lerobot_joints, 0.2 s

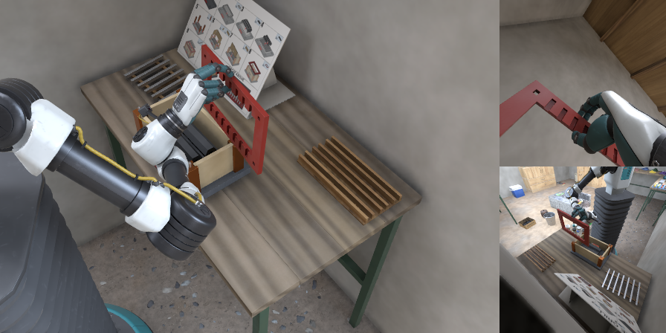R joints -31 48 104 -81 -88 111, 309 -539 332, 40 -91 -11, 12 -7 99, 27, tips 17 25 124, 23 68 125, 6 67 124, -10 43 56, -22 42 51. Torso joints 450. Base. Camera -589 -498 1071, 65 -7 -76, -10 -99 0
{"j1.pos": -31.2, "j2.pos": 47.9, "j3.pos": 103.8, "j4.pos": -81.4, "j5.pos": -88.0, "j6.pos": 111.3, "grip.pos": 28, "thumb_x.pos": 16.8, "thumb_y.pos": 25.5, "thumb_z.pos": 124.2, "index_x.pos": 22.7, "index_y.pos": 68.2, "index_z.pos": 124.9, "middle_x.pos": 6.0, "middle_y.pos": 67.3, "middle_z.pos": 124.1, "ring_x.pos": -10.4, "ring_y.pos": 43.0, "ring_z.pos": 56.0, "little_x.pos": -22.3, "little_y.pos": 41.6, "little_z.pos": 50.6, "t1.pos": 450.4, "forward.pos": 0.0, "left.pos": 0.0, "turn_left.pos": 0.0}

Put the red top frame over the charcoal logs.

{"j1.pos": -25.9, "j2.pos": 37.4, "j3.pos": 108.3, "j4.pos": -90.1, "j5.pos": -80.6, "j6.pos": 104.4, "grip.pos": 13, "thumb_x.pos": 16.8, "thumb_y.pos": 56.5, "thumb_z.pos": 113.1, "index_x.pos": 21.7, "index_y.pos": 56.3, "index_z.pos": 121.8, "middle_x.pos": 5.9, "middle_y.pos": 59.5, "middle_z.pos": 121.2, "ring_x.pos": -10.8, "ring_y.pos": 42.5, "ring_z.pos": 55.6, "little_x.pos": -22.0, "little_y.pos": 41.6, "little_z.pos": 50.5, "t1.pos": 450.6, "forward.pos": 0.0, "left.pos": 0.0, "turn_left.pos": 0.0}
